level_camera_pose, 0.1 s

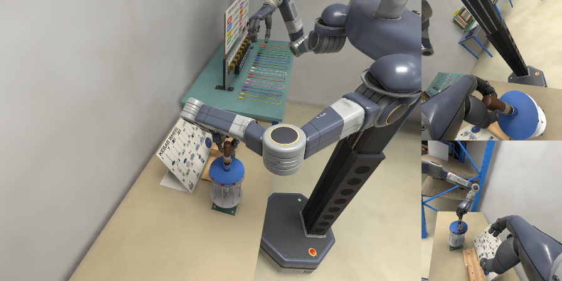R 201 381 993, -3 91 -42, -82 -26 -50, 56, tips 15 11 124, 24 82 125, 7 82 126, -10 40 66, -21 39 60. L 39 628 587, -1 100 1, -90 0 -44, 24, tips 15 -27 124, 24 -67 126, 6 -66 125, -10 -43 56, -22 -42 51. Base. Camera 1753, -3 71 71, 100 4 0
R550595498497591458418474450056t500500500i500500500m500500500r500500500l500500500 L510657397499600501410500456024t500500500i500500500m500500500r500500500l500500500 B500500500

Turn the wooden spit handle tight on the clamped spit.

R550595498497591458417474450056r500500499 L510657397500600500404500471009t499483495i498511497m500508497
